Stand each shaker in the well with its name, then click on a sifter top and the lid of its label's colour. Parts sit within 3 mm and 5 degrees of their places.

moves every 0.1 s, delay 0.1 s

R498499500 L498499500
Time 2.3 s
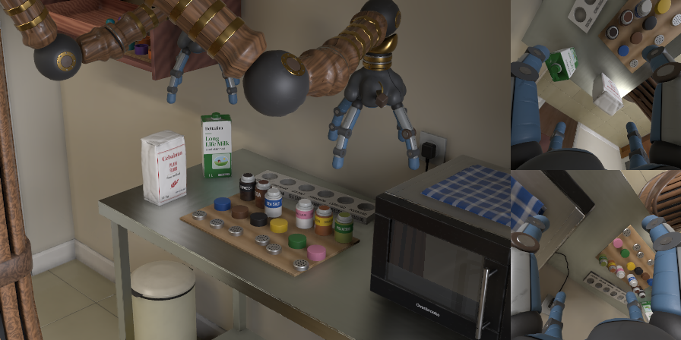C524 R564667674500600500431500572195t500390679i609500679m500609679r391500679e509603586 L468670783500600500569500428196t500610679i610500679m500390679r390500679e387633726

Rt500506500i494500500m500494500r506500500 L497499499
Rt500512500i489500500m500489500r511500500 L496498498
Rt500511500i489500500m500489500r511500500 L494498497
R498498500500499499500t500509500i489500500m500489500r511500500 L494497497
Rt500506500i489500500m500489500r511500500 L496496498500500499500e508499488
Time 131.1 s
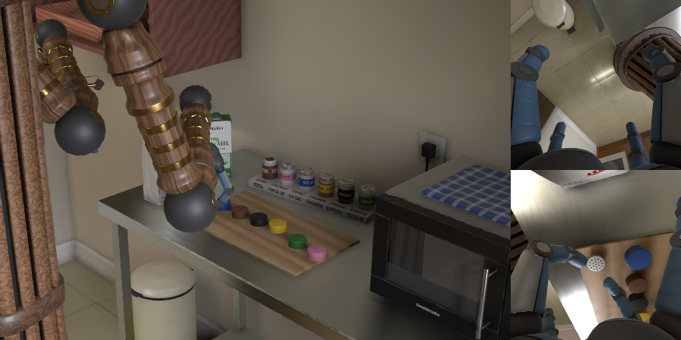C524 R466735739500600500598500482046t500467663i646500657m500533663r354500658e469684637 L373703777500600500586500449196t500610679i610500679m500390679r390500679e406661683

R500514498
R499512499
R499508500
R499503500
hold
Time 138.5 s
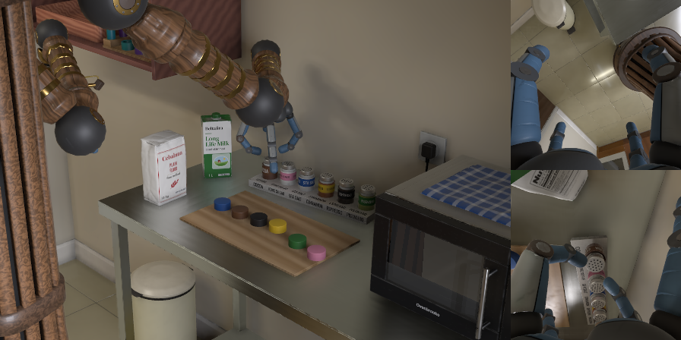C524 R512721796505600502600495505046t500467663i645500658m500532663r353500657e503648691 L373703777500600500586500449196t500610679i610500679m500390679r390500679e406661682

R499485499499500503500
R498492500
hold
hold
hold
R499499499t500497502i499500501m500504503r502500501
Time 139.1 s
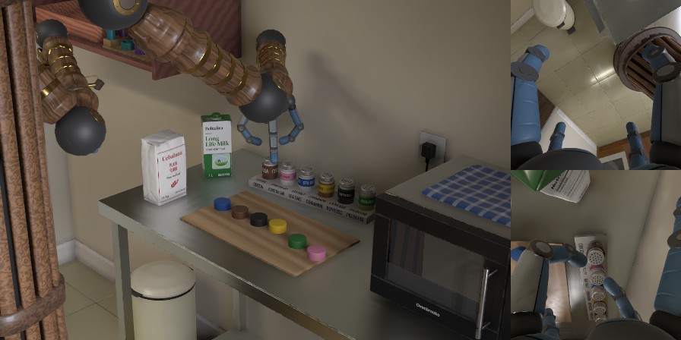C524 R512715796500600500600500505046t500467663i646500658m500532663r354500657e505645691 L373703777500600500586500449196t500610679i610500679m500390679r390500679e406661682

Rt500481512i490500508m500519512r510500508
Rt500457518i478500515m500547519r522500515
Rt500440514i469500518m500563514r530500517
Rt500444504i473500514m500558504r527500514
Rm500537497r517500508
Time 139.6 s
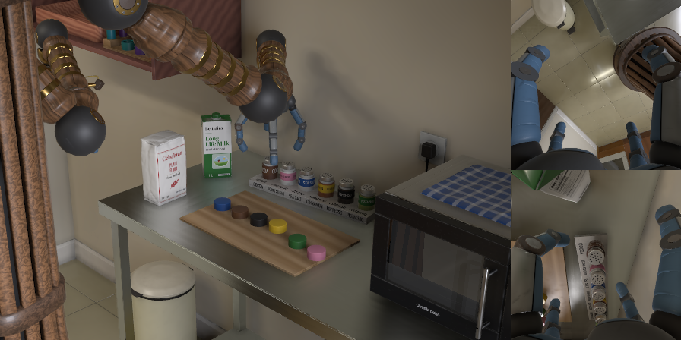C524 R512715796500600500600500505148t500416682i621500674m500584682r379500674e505645691 L373703777500600500586500449196t500610679i610500679m500390679r390500679e406661682

Rt500483497
hold
hold
Rt500499500
hold
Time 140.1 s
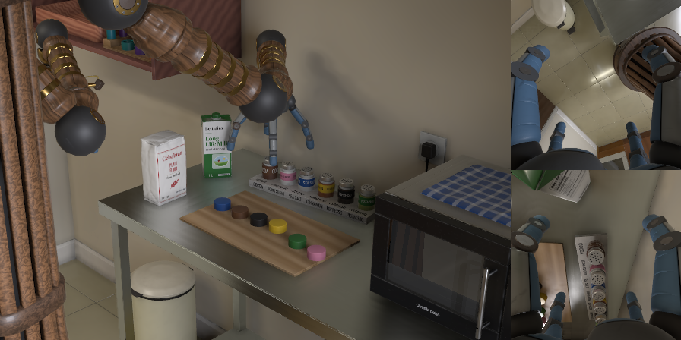C524 R512715796500600500600500505195t500390679i610500679m500610679r390500679e505645691 L373703777500600500586500449196t500610679i610500679m500390679r390500679e406661682

Rt500508500i494500500m500494500r506500500
Rt500512500i488500500m500489500r511500500
Rt500511500i488500500m500488500r511500500
Rt500508500i488500500m500489500r511500500
Rt500505500i488500500m500489500r511500500
Rt500505500i488500500m500489500r511500500
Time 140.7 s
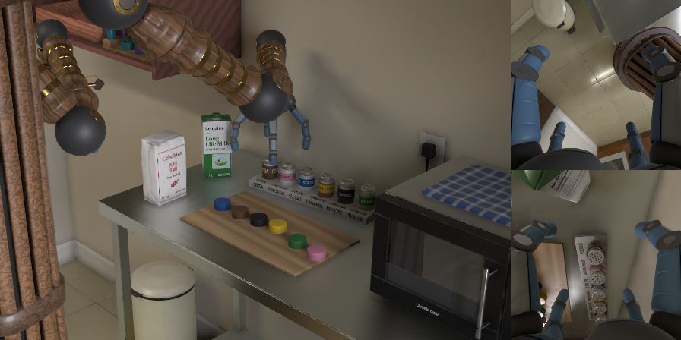C524 R512715796500600500600500505172t500404679i595500679m500595679r404500679e505645691 L373703777500600500586500449196t500610679i610500679m500390679r390500679e406661682

Rt500505500i488500500m500489500r511500500
Rt500507500i488500500m500489500r511500500
Rt500508500i488500500m500489500r511500500
Rt500508500i488500500m500489500r511500500
Rt500509500i488500500m500489500r511500500
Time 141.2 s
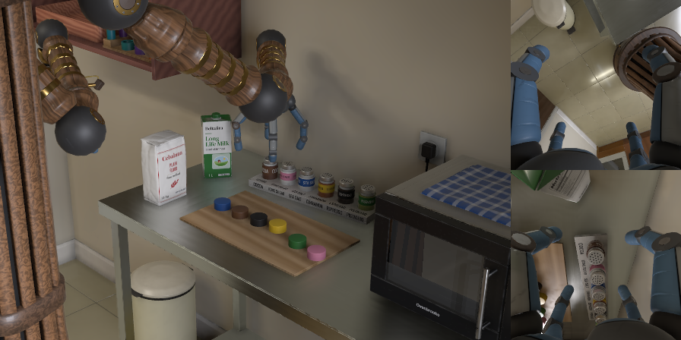C524 R512715796500600500600500505145t500414679i577500679m500579679r421500679e505645691 L373703777500600500586500449196t500610679i610500679m500390679r390500679e406661682

R498498500t500509500i488500500m500488500r511500500
R498498500499501500500t500509500i488500500m500488500r512500500
Rt500509500i488500500m500488500r512500500
R499499499500500500500t500509500i488500500m500488500r512500500
R499499499t500511500i488500500m500488500r513500500
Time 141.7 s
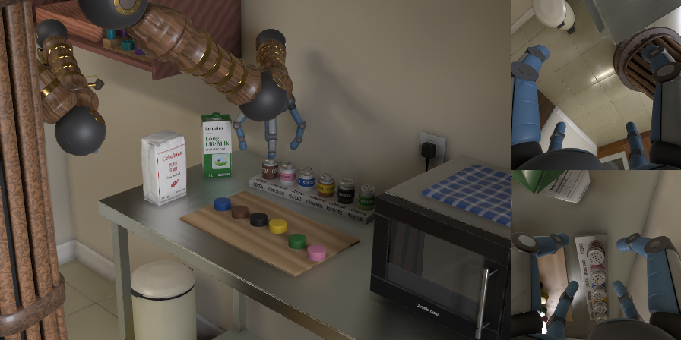C524 R512714796500600500600500504114t500428679i559500679m500562679r438500679e504645692 L373703777500600500586500449196t500610679i610500679m500390679r390500679e406661682

Rt500512500i488500500m500487500r513500500
Rt500512500i488500500m500487500r513500500
Rt500513500i488500500m500487500r513500500
Rt500513500i488500500m500487500r513500500
Rt500513500i488500500m500487500r513500500
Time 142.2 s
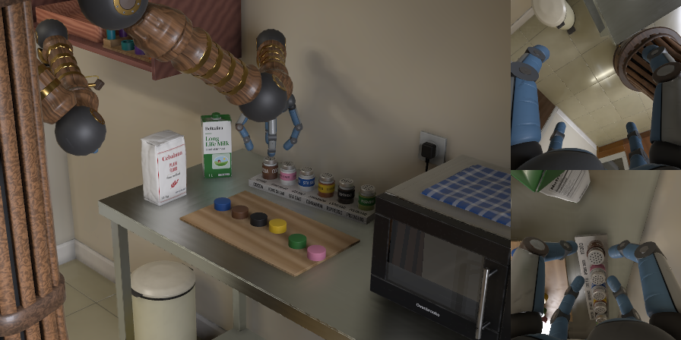C524 R512715796500600500600500504077t500446679i542500679m500543679r456500679e505645692 L373703777500600500586500449196t500610679i610500679m500390679r390500679e406661682

Rt500513500i487500500m500487500r513500500
Rt500513499i487500499m500487499r514500499
Rt500513499i489500499m500488499r512500499
Rt500513499i494500499m500494499r507500499
Rt500512500i496500500m500495500r504500500
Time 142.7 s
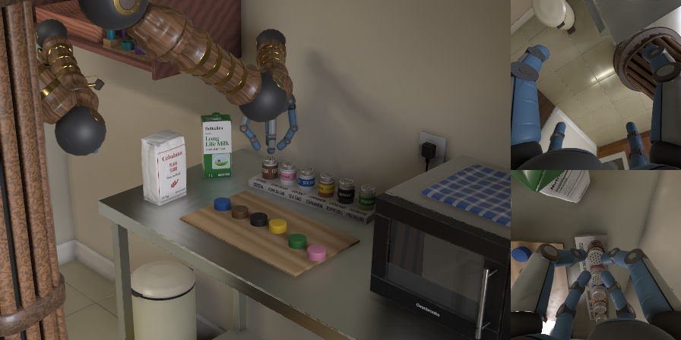C524 R512715796500600500600500504039t500467679i525500679m500525679r475500679e505645692 L373703777500600500586500449196t500610679i610500679m500390679r390500679e406661682

Rt500501500i497500499m500497499r504500499
Rt500507496i484500493m500483493r516500493
Rt500503500i499500500m500499500r501500500
R499501499t500503501i500500502m500500501r500500501
R499505499t500500503
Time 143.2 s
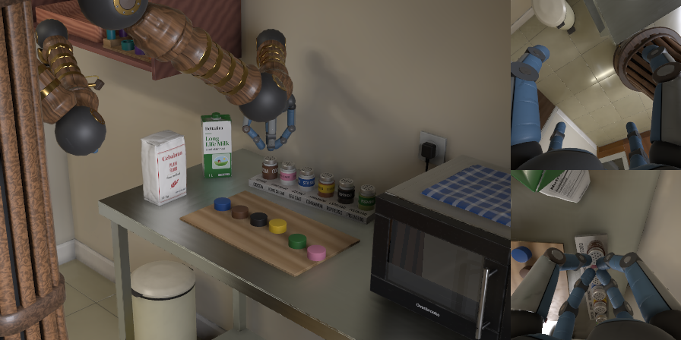C524 R512715796500600500600500504019t500477677i516500676m500516676r484500676e505645692 L373703777500600500586500449196t500610679i610500679m500390679r390500679e406661682

R498508500t500503501
R498508500t500506497i493500496m500493497r507500497
R499507499t500502500i500501500m500501501r499500501
R499506499t500501500i501500500r499500501
R499506500m500504502
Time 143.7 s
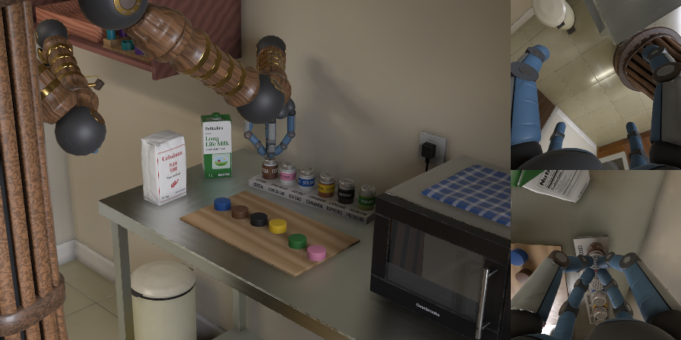C524 R512719796500600500600500504017t500480678i517500677m500517678r483500678e503646692 L373703777500600500586500449196t500610679i610500679m500390679r390500679e406661682

R499507500
R499508499r499500500
R498512499i501500501
R498514499r497500501
R498515499i504500503r495500503
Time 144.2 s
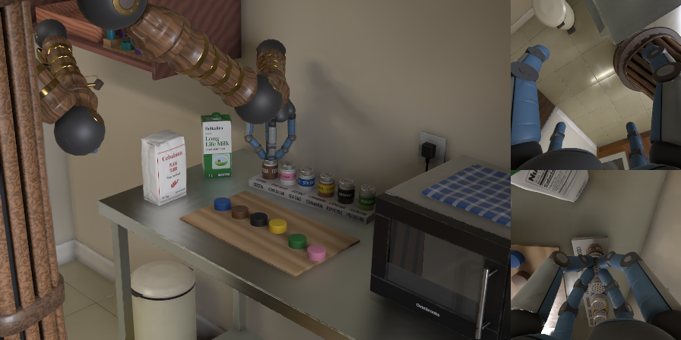C524 R512721796500600500600500504020t500480679i517500677m500520679r484500676e502646692 L373703776500600500586500449196t500610679i610500679m500390679r390500679e406661682

R498512499
R498504498i506501504r493500504e501499500
R498500498i507501504r493500504
R498499498t500500501i508500505r492500505
hold
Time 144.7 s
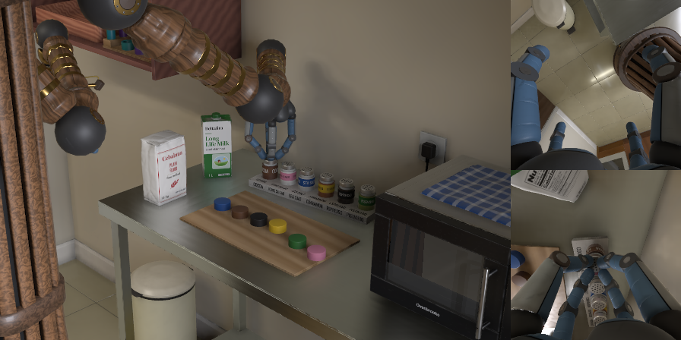C524 R512721796500600500600500504020t500480679i516500677m500520679r483500677e503646692 L373704777500600500586500449196t500610679i610500679m500390679r390500679e406661683

Ri509500504r492501504
hold
R500499499i507500503r497500501
R501494497r503500499
R507491493t500500499r504500498
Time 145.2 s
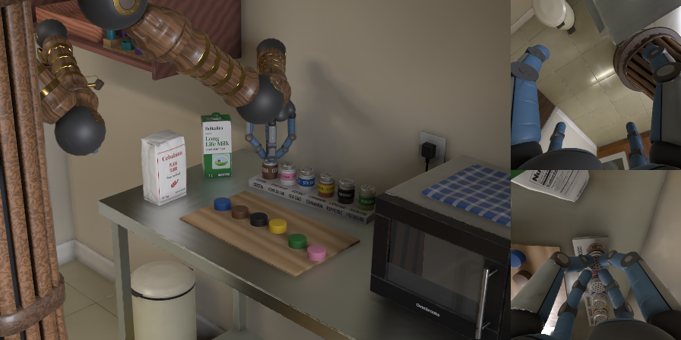C524 R512720796500600500600500504020t500480679i523500680m500520679r476500681e503646692 L373703777500600500586500449196t500610679i610500679m500390679r390500679e406661682

R516490485i499500499r504500498
R522492480i495500498
R523498480i495500497
R518504484e508499490
R508508492
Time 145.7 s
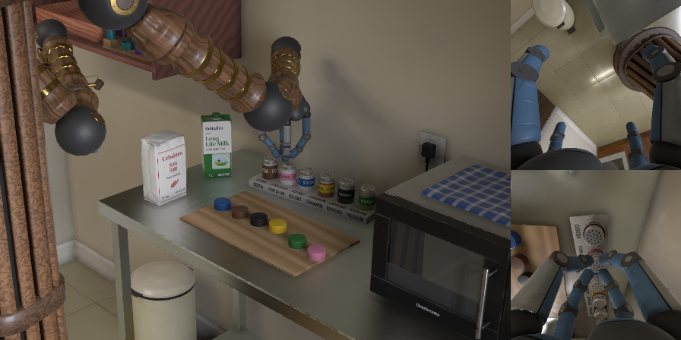C524 R523718787500600500600500504020t500480678i521500679m500520679r480500679e507648685 L373703777500600500586500449196t500610679i610500679m500390679r390500679e406661682

R501508498
R498508500
R499508500
R498511499
R498514498
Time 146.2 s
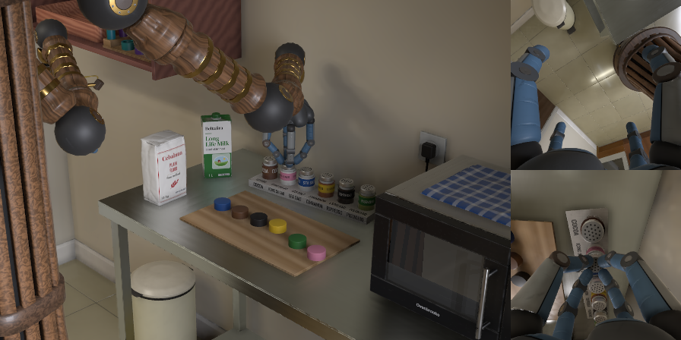C524 R524721787500600500600500505020t500480678i518500677m500520679r479500679e508648683 L373703777500600500586500449196t500610679i610500679m500390679r390500679e406661683

R498515498i502501502
R498511498i502501503m500499500r502500500
R498503498
R498499498i503501504r503500500
R499499498m500499499r503499499
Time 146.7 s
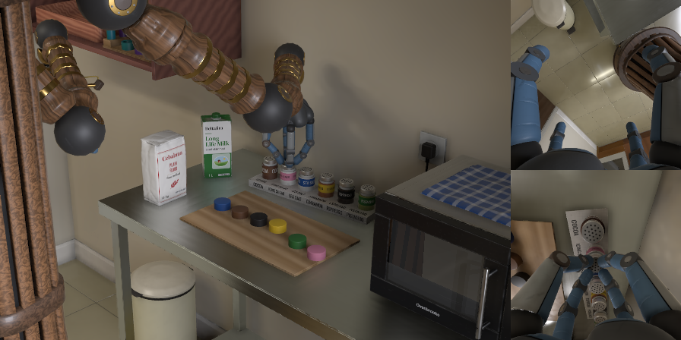C524 R524721787500600500600500505020t500481678i518500678m500520679r479500680e508648683 L373704777500600500586500449196t500610679i610500679m500390679r390500679e406661683

Ri504501503
Rr503500498
Ri504502502
Rr499500500
R499499499i504501501
R501494497
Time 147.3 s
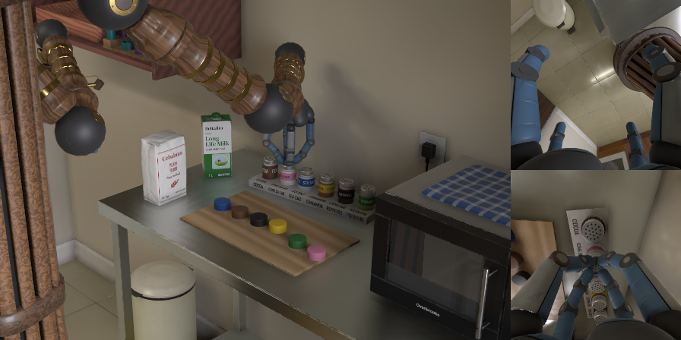C524 R524721786500600500600500505019t500481678i519500679m500519678r482500678e508648683 L373703777500600500586500449196t500610679i610500679m500390679r390500679e406661682

R506490492i504501501
R515489486i499500499
R522493480e511496487
R523499480500499500500i497500498
R518504484
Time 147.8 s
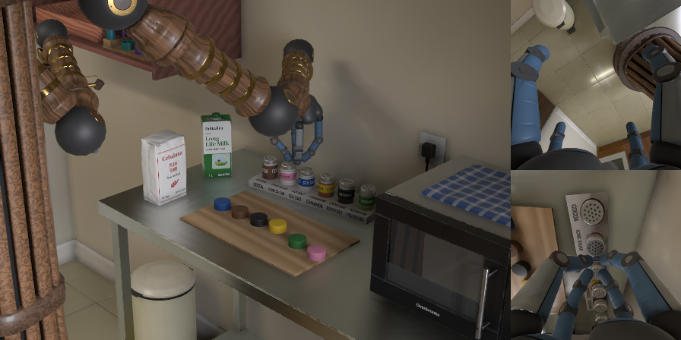C524 R530717782500600500600500504019t500481678i522500680m500519678r480500679e511648678 L373703777500600500586500449196t500610679i610500679m500390679r390500679e406661682

R508507492
R501508498
R499508500
R499508500
R498511499m501501501
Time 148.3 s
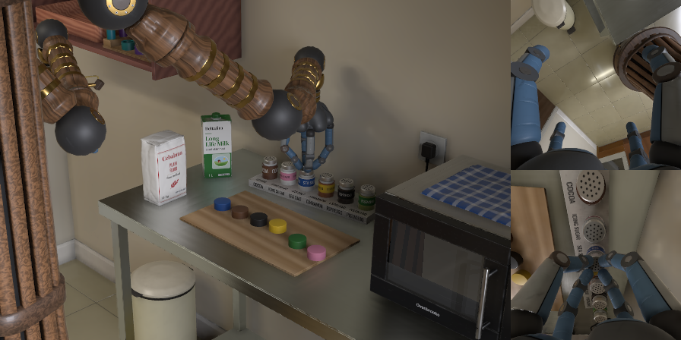C524 R536721777500600500600500505019t500481678i519500678m499519678r480499679e512649675 L373703777500600500586500449196t500610679i610500679m500390679r390500679e406661683

R498514499i501500501r501501500
R498515499i501500502
R497512498t500501499i500501500m501500500r504502498
R497504498t500505498i495501498m501495498r509502496
R497499498t500508496i490501495m501490495r514501493
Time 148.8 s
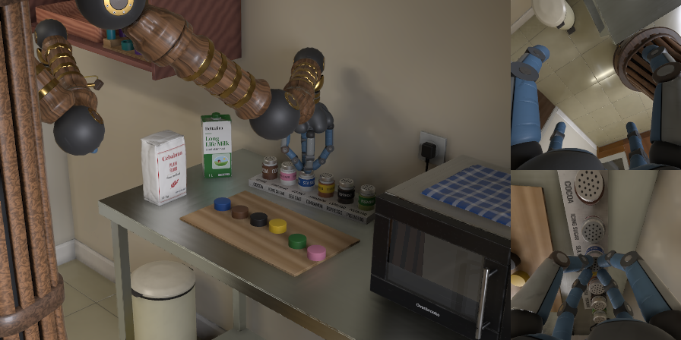C524 R537721777501600501600499505018t500481678i519499677m499518677r479499679e512649675 L373703777500600500586500449196t500610679i610500679m500390679r390500679e406661683

Rt500509495i487501493m501487493r516501491
R498498500t500506497i492500496m500492496r513499493
R498498500t500504498i498501499m501498499r509497495
Rt500500501i504501502m501504502r503497498
Rt500499501i505501503m501505503r500497500
